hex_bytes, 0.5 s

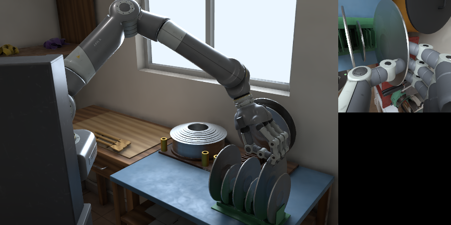R 285 498 947, 36 88 -32, 66 -48 -58, 0, tips 0 7 164, 30 26 177, 0 26 177, -30 26 177. Base. Camera 721, -1 34 94, 100 4 0

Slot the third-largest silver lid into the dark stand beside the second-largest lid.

8259325617FF8107E6FFF80082C7E8800800800800800800800800800800800800
